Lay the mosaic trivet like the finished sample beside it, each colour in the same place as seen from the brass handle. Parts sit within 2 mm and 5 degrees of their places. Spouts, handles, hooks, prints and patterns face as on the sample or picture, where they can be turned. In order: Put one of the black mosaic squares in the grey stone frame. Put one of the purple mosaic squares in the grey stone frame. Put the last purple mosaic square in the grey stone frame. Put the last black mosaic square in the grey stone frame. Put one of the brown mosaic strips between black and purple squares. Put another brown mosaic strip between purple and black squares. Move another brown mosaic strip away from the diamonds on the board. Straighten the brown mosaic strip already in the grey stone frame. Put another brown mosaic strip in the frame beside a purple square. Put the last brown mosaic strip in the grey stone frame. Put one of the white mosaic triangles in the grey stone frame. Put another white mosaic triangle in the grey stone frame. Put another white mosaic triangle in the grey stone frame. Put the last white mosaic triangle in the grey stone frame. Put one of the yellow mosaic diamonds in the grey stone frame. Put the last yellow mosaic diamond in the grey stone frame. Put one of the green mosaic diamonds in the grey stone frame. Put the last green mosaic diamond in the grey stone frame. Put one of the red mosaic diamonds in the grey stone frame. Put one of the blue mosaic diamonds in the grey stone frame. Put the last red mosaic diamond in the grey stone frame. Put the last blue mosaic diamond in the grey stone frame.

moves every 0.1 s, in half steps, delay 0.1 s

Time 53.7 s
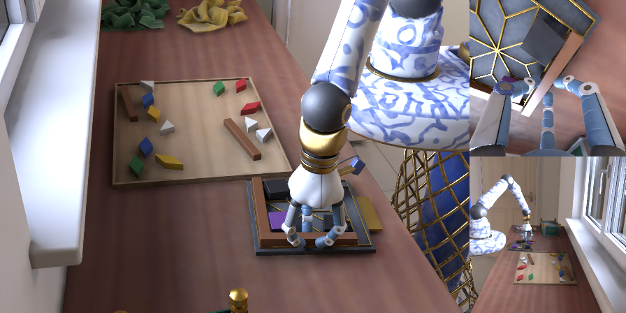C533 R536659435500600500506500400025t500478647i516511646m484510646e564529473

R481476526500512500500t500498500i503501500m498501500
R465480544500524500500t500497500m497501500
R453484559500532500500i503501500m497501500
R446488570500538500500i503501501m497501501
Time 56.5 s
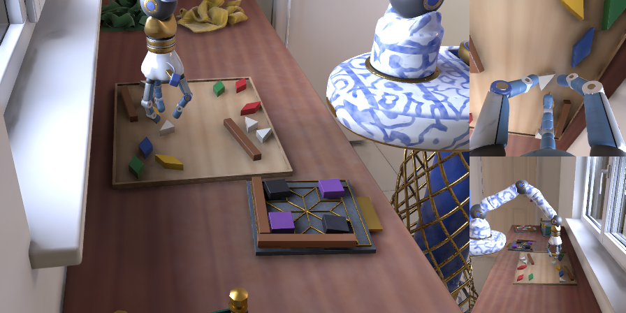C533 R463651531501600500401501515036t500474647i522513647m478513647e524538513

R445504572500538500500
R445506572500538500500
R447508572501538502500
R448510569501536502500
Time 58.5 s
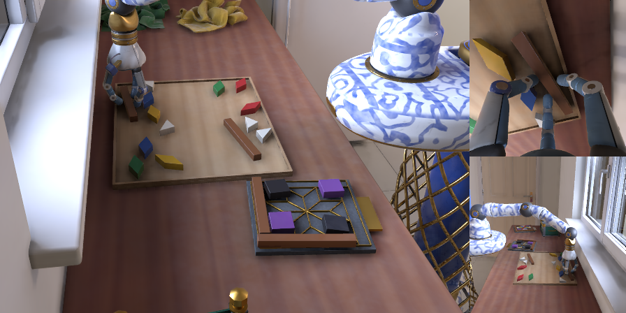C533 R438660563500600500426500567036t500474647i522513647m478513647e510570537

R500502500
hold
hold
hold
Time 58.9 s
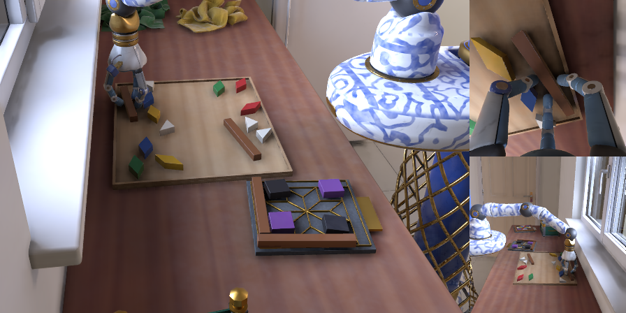C533 R438661563500600500426500567036t500474647i522513647m478513647e510570537

Rt500506500i496497500m504497500
hold
Rt500506500i495497500m505497500
Rt500502499i498499499m502499499
Rt500504498i495497498m505498498
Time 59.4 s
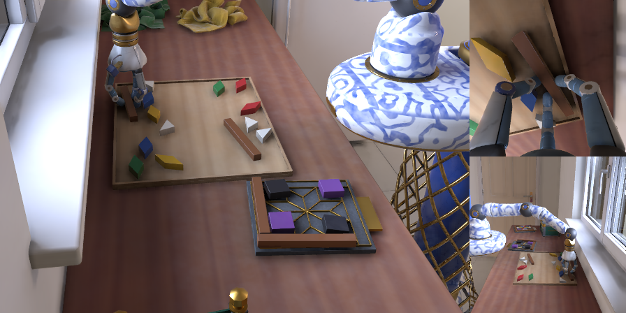C533 R438661563500600500426500567027t500479647i519511647m481510647e510570537

Rt500505497i493495496m506497496
Rt500506498i492495497m507497498
Rm506497498
hold
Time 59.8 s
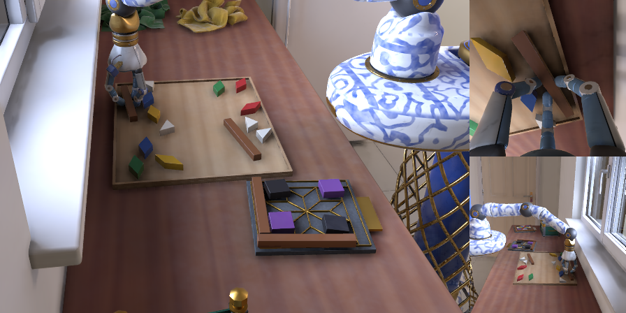C533 R438661563500600500426500567024t500481646i518511646m483509646e510570537

Rm505498498
Ri493495496
R500492500
R500480500
R507470495500498500500
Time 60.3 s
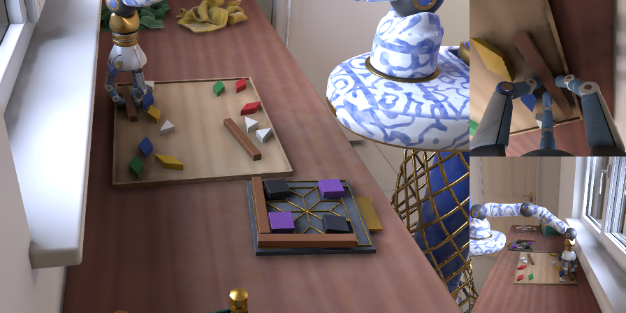C533 R438660563500600500426500567024t500481646i518511646m483509646e510569537

R517470488500494500500
R536474470500486500500
R560478449500476500500e525416434
R580482433500470500500
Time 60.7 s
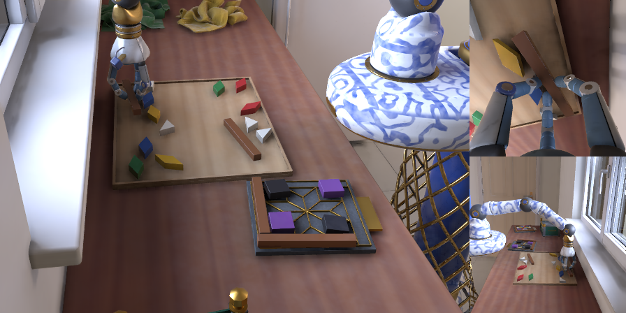C533 R442655560500600500423500563024t500481646i518511646m483509646e512560532

R589486426500468500500
R589490426499466498500m505500498
R589492426499466498500
R589492426501466497500
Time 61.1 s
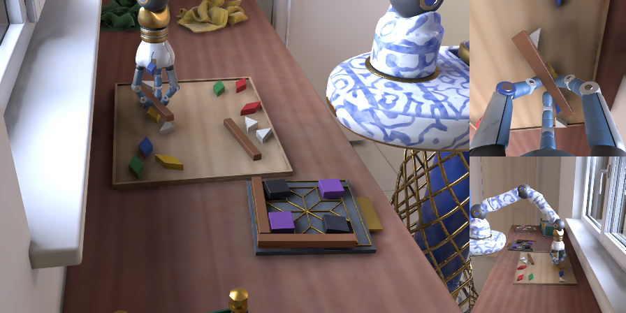C533 R460652546499600500410499544024t500481646i518511646m483509646e521541519

R591494428501466497500
R590496426499466498500
R589496426499466498500
R589496426499466498500
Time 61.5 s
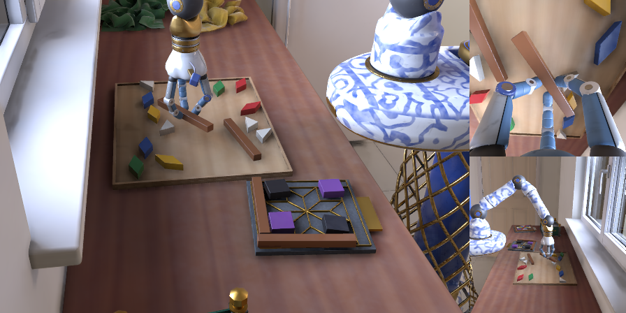C533 R478651531499600500402499521024t500481646i518511646m484510646e531528512

R590498426499466498500e551462469
R589500428499468498500
R589500426499468498500
R589500426499466498500
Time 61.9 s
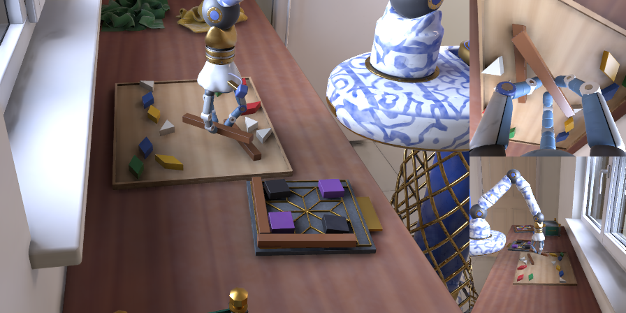C533 R497650515499600500400499496024t500481646i518511646m484510646e542519506

R589500428500466500500
R589502428500466500500
R590504426499466498500
R589508428499468498500
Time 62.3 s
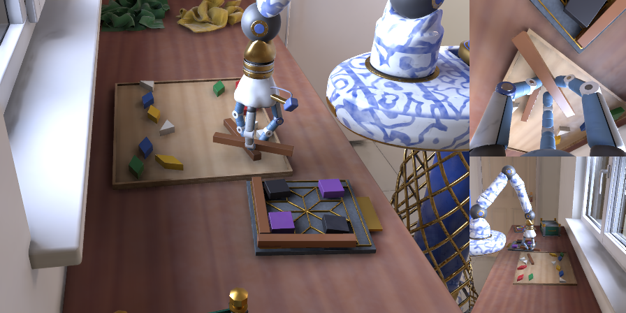C533 R516650500499600500404499471024t500481646i518511646m484510646e552514502

R587510429499468498500
R576510439499472498500
R559512452499478498500
R538512470500486500500
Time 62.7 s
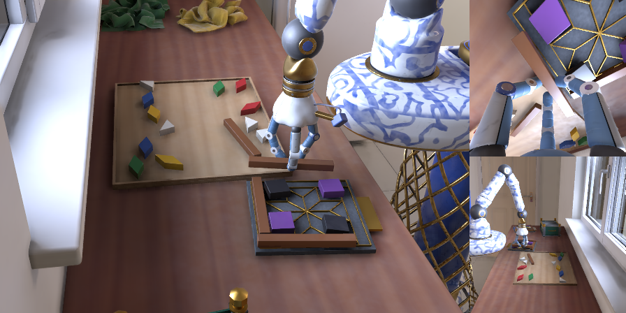C533 R534652486500600500413500450024t500481646i518511646m484510646e560513495

R518508485
hold
R500500500499500498500i493494497m504500499
hold
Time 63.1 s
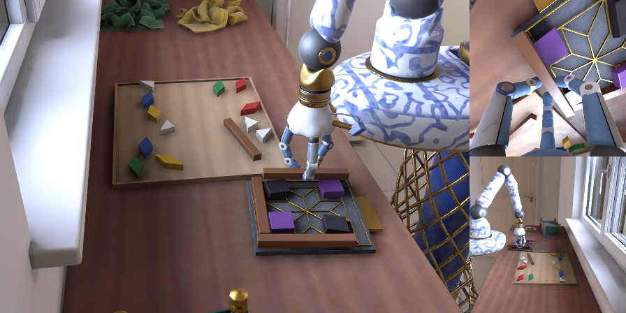C533 R539654481499600500416500445024t500481646i518511646m484510646e562514492

Ri493496497m505497498
R500500500
R500502500
R501508502
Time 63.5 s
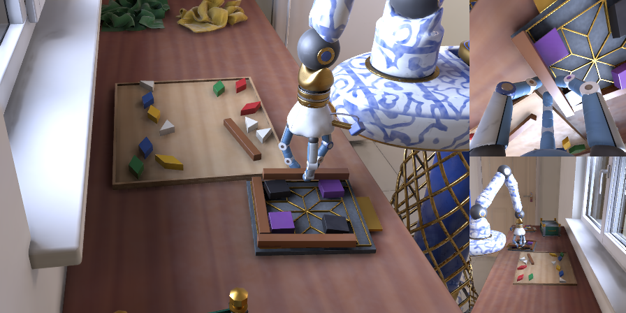C533 R539654481500600500417500445024t500482646i519511646m483509646e562514492

R501512504
R501516504
R500520500
R499524498i496496500m507500498
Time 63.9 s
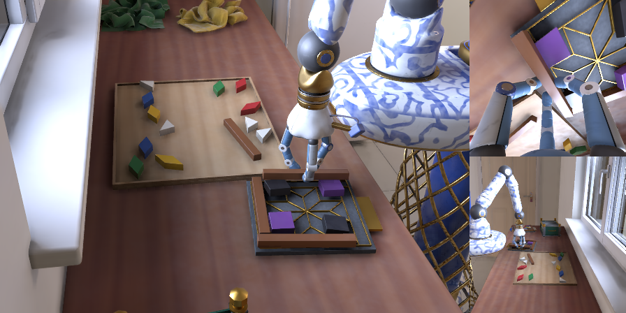C533 R539656482500600500416500445023t500481646i517511645m482508646e560515492

R499520496i499495500m510505497
R501512497i498494499m510507498
Ri498494499
Ri498493499
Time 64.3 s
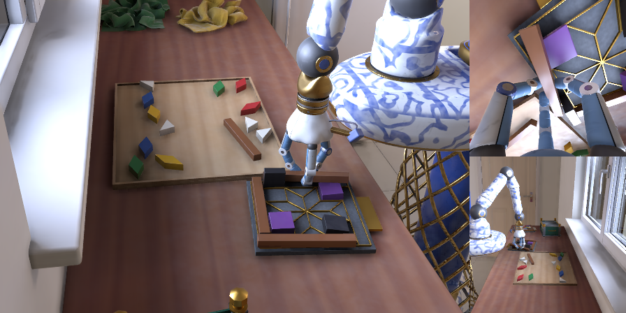C533 R539658482500600500416500445021t500483645i516511645m481503644e558517491

hold
hold
R501508496500504500500
R501508497500510500500
R501506497500520500500
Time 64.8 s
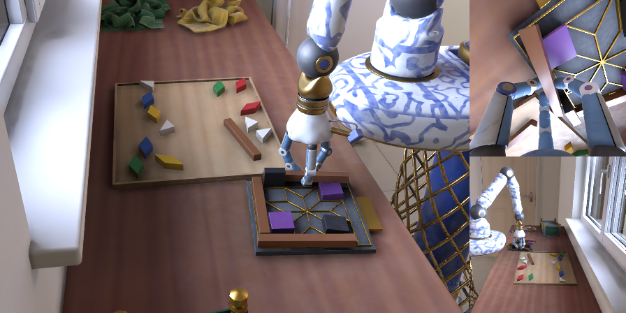C533 R539658482500600500416500447021t500483645i516511645m481503644e558517491

R500502500500526500500
R501496502500526500500
R501488504501522497500
R500474511501518497500
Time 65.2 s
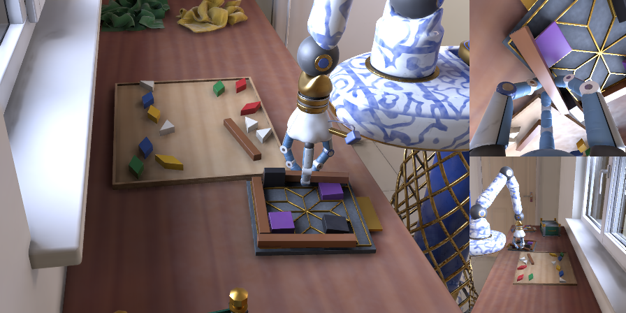C533 R539658483499600500408499461021t500483645i519510646m484506644e559516492

R495464521500516500500t499502499i493495497m504503500
R483464542500514500500i490498497m502498500
R470470559500514500500
R462482562500512500500
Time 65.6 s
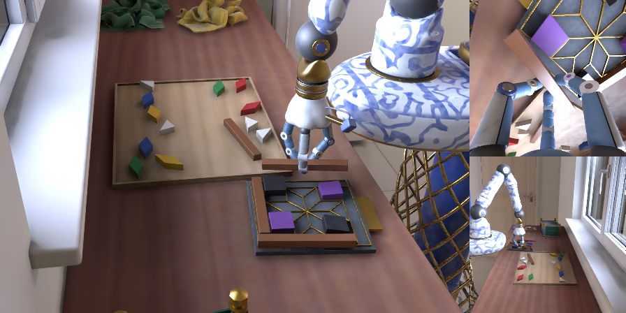C533 R537651487500600500404500473021t500484645i521509647m486508645e563511496

R456494556500512500500e479500520
R434502547503510501500i492495497m504501498e467514508
R411508536503510501500i493495497e454524501
R397512528500510500500e446532498
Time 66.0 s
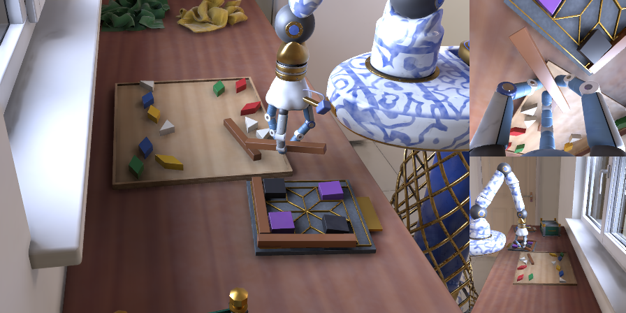C533 R527649499500600500402500481021t500484645i519510647m485507645e558511501

R394514525500510500500e444538497
R400516523501508502500
R409520524501508502500
R427520521501506502500
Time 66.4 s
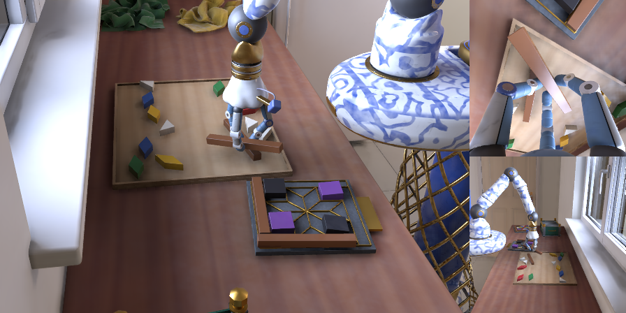C533 R506652504501600500401501488021t500484645i520510647m485507644e546519501

R448518516501506502500
R471512508
R489506504
hold
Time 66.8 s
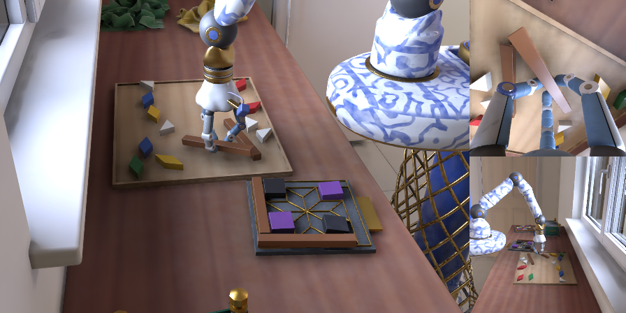C533 R495656508500600501400500492021t500484645i520510647m485507644e538525501

Rm504502499
hold
hold
R500504500
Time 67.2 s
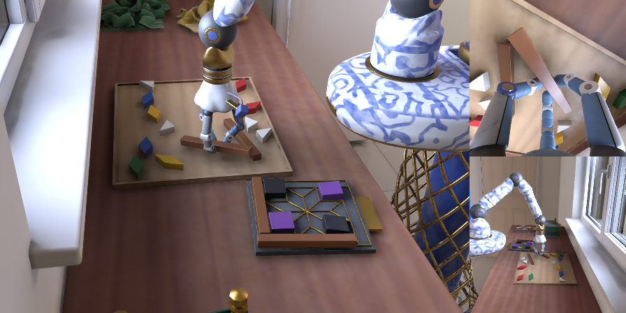C533 R494657508500600500400500492021t500484645i520510647m486507644e538525502

R500510500
R500516500
R500516500
R500514500
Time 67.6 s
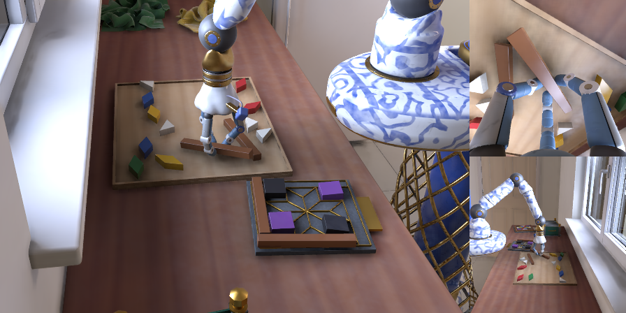C533 R494658508500600500400500492021t500484645i520510647m486507644e537526502

R500512500
hold
hold
R500500500i492495496m502502500
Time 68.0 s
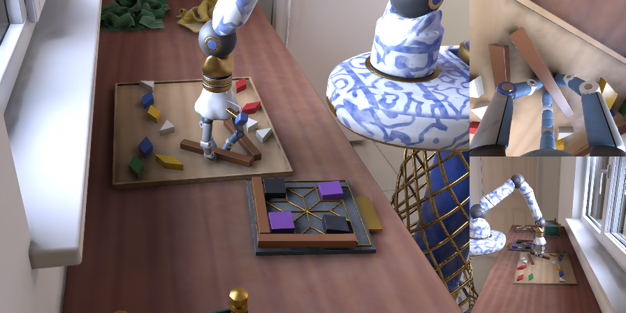C533 R494661508500600501400500492021t500483645i520510647m486507644e536528502

hold
Ri494496497
Rt500501499i498499499m501501500
Rt500499500i500501500m499500500
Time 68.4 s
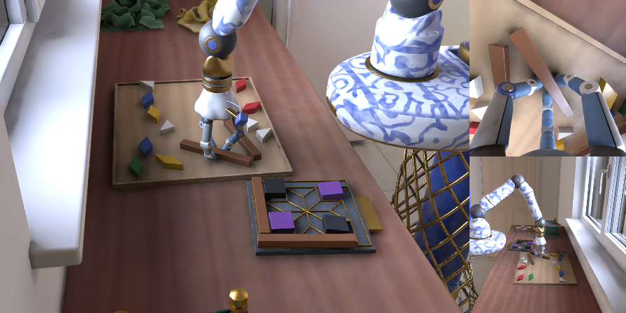C533 R494661508500600501400500492021t500483645i520509647m486507644e536528502

Rt500498500i501501500m499501500
Rt500498500i501501500m498501500
Rt500497500i502501500m498502500
Ri502501500m498502500
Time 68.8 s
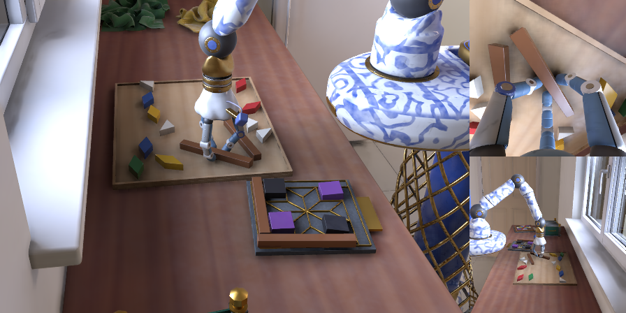C533 R494661508500600500400500492024t500482645i522511647m485507644e536528502

Rt500497501i501501500m498502501
Rt500497501i499501500m497502502
Rt500497501m497503502
Rt500497500m497502501
Ri499500500m498502501
Rt500499500
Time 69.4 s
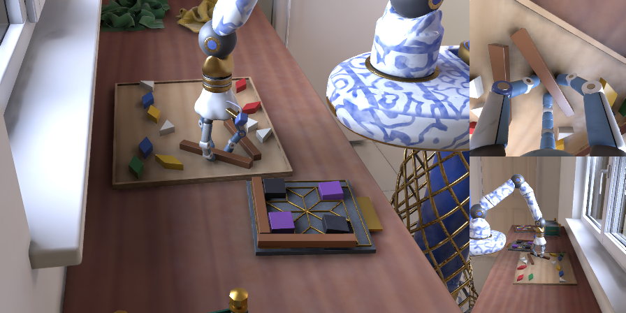C533 R494661508500600500400500492033t500476646i522512647m480511646e536528502

R500498500
R500488500m499500500
R502476499m499500500
R504468499500498500500
R507468495500494500500
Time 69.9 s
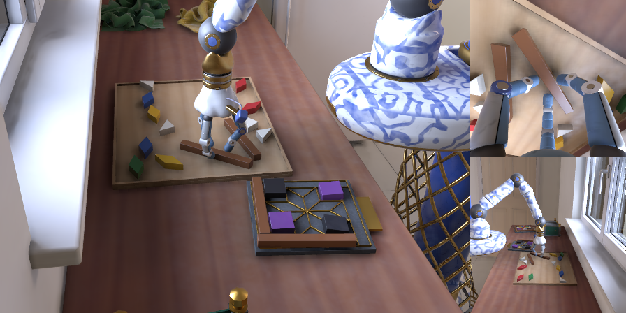C533 R494659508500600500400500492034t500475646i522512647m479512646e537526502

R517474488500484500500
R530480477500476500500
R541486471500468500500
R543488466500464500500
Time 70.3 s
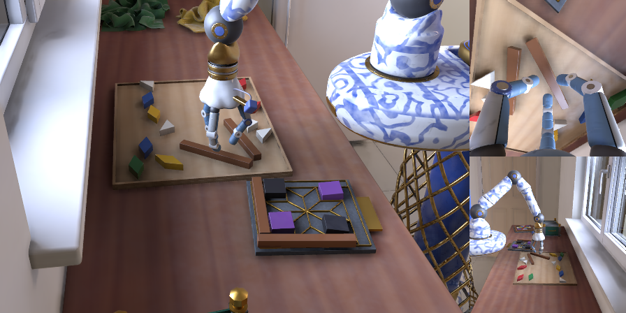C533 R498653505500600500402500482034t500476646i522512647m479512647e542521502

R545490465499462498500
R545492465499462498500
R545494465500462500500
R545494465500462500500
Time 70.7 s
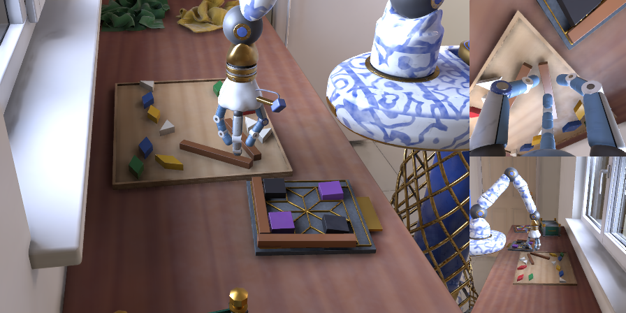C533 R507651498500600500410500456034t500476646i522512647m479512647e547517501

R545496465500462500500
R545498465500462500500
R545500465500462500500
R545502465500464500500
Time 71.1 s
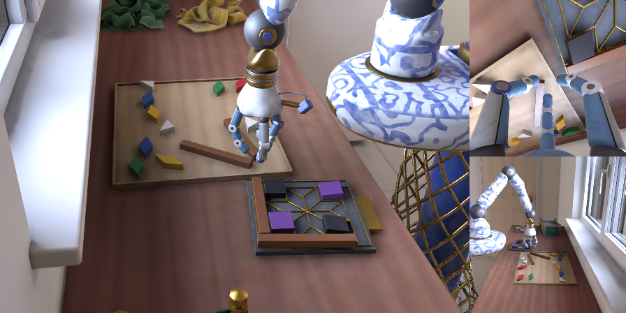C533 R516650491499600500426499432034t500476646i522512647m479512647e552515500

R543504466500464500500
R542506468501466497500
R533508473499472498500
R525510481500480500500
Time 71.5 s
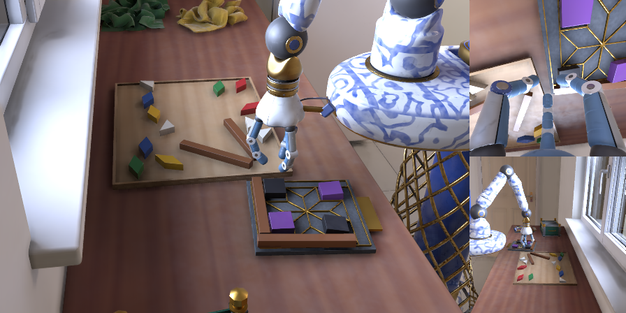C533 R525651483500600500446500416034t500476646i522512647m479512647e556514497

R514508491500488500500
R507506495
hold
hold
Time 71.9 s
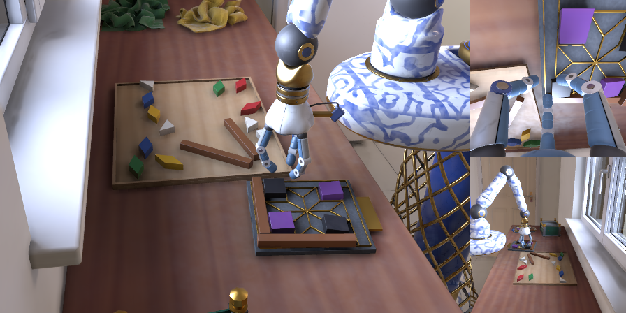C533 R529653481500600500455500411034t500476646i522512647m479512647e556514496

hold
R499512504
R500524506
R501528502
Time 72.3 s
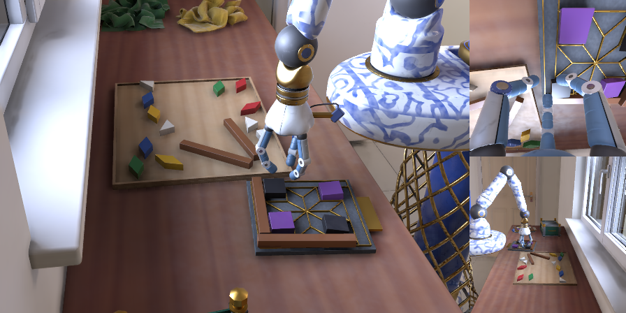C533 R529654481500600500455500411034t500476646i522512647m479512647e556515495

R501526496
R501516491
R500506489
R500498489
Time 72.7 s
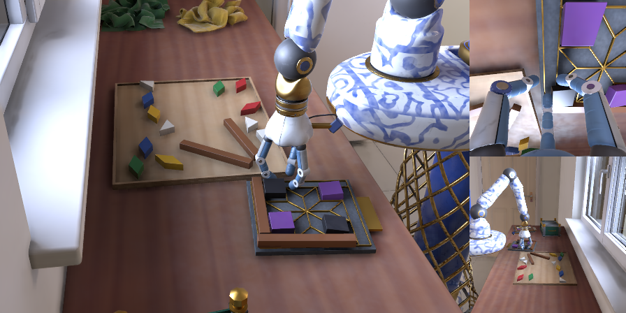C533 R529659480500600500455500411034t500476646i522512647m479512647e552519493

R500498489
R501500491
R502500493
hold
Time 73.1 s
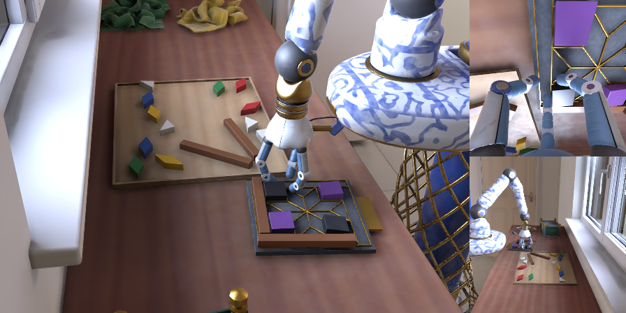C533 R529659478500600500455500411034t500476646i522512647m479512647e553519492

R500498500
R499496504
R499490504m501501500e510494503
R500480500m500501500e520486502
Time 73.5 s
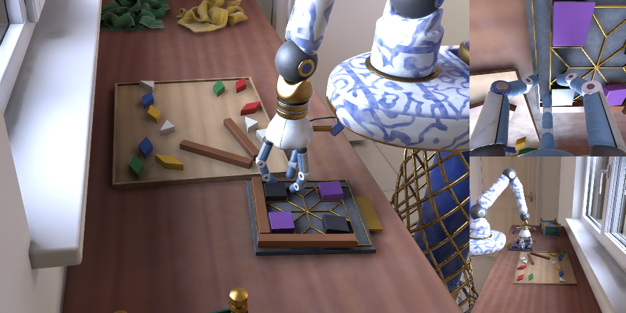C533 R529658478500600500455500411034t500476646i522512647m478512647e553519492

R502472487
R506476456
R506488428
R509498412
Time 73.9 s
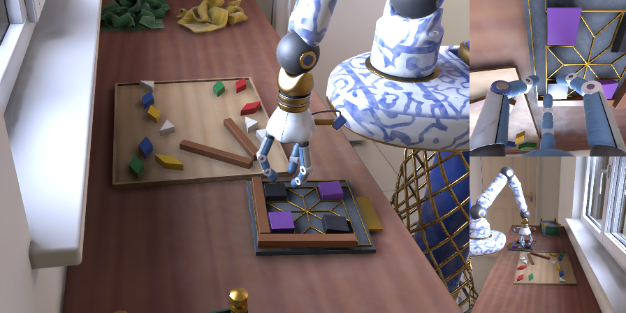C533 R529654474500600500455500411034t500476646i522512647m478513647e558517491

R508506414
R507516436
R505524460
R502522476
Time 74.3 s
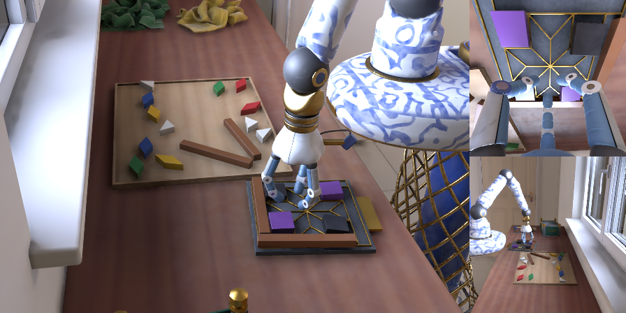C533 R531655458500600501455501411034t500476646i522512647m478513647e563521482

R500516483
R500508487
R499502490
R499500490
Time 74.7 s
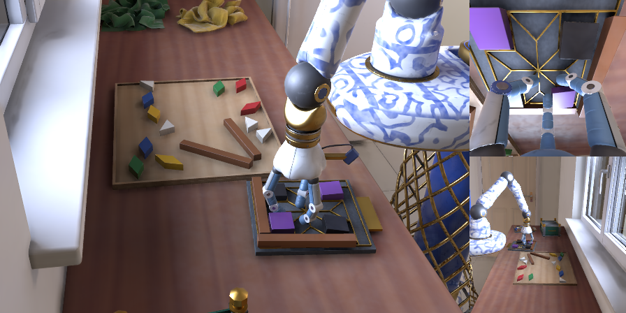C533 R531659454500600500455500411034t500476646i522512647m478513647e562525479

R500500489
R501500491
R501498496
hold
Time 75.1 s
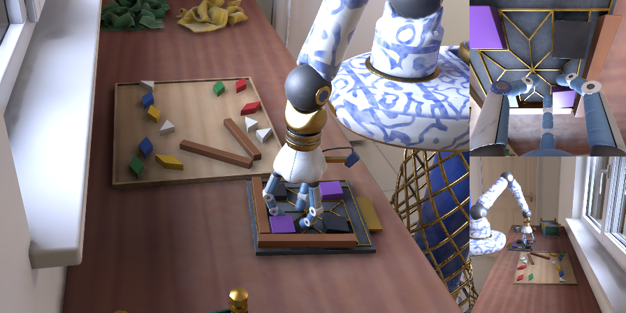C533 R531659451500600500455500411034t500476646i522512647m478513647e563525478

hold
R501496502
R501492504
R504480505500506500500
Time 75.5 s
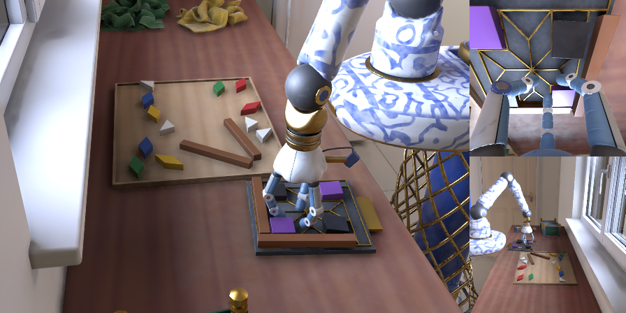C533 R531659451500600500455500411034t500476646i522512647m478512647e563525478

R506472504500514500500
R513476502500524500500
R517486500500530500500
R523492498500534500500
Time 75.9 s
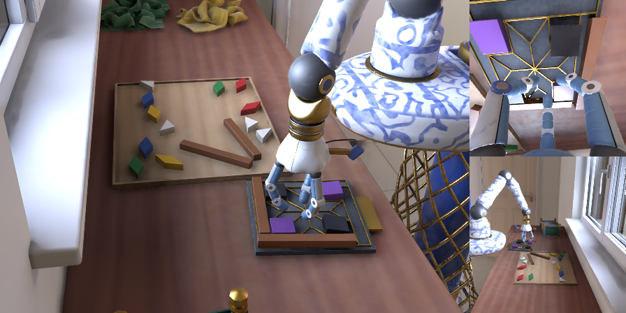C533 R532654452500600500447500415034t500476646i522512647m478513647e566522480

R523494498501538497500
R523496498499538498500
R521498499500534500500e528498490
R519498500500526500500
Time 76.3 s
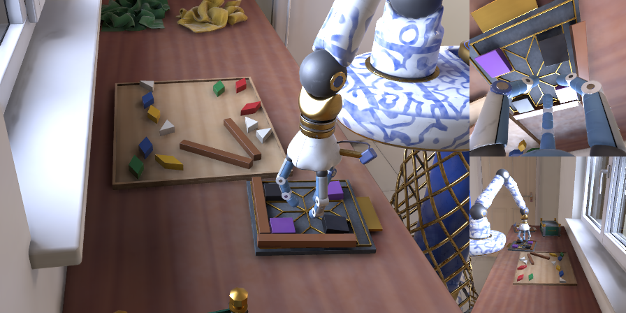C533 R537653452500600500426500432034t500476646i522512647m478513647e571521479

R515500499500520500500
R506500500500512500500
R502500499
hold
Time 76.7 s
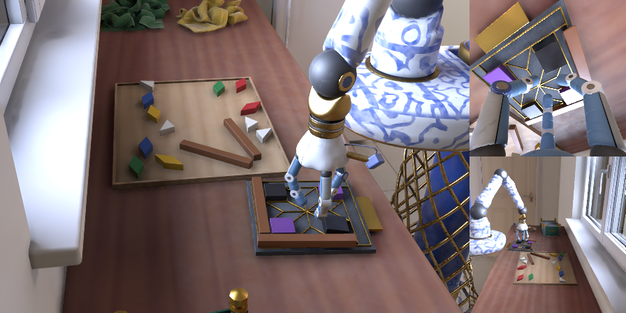C533 R540653452500600500417500444034t500476646i522512647m478513647e574520477

hold
hold
R499508498
R501520497
R501528497
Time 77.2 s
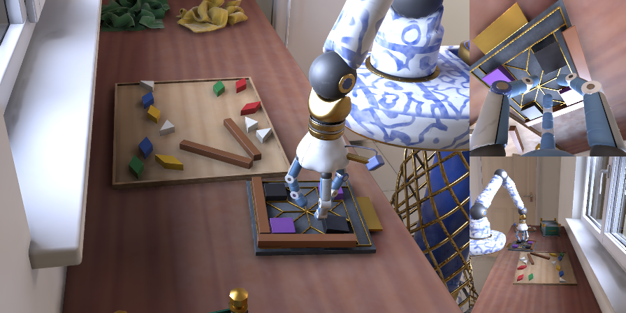C533 R540654451500600500417500445034t500476646i522512647m478513647e574521477

R504528499
R506520500
R511508500
R511500500
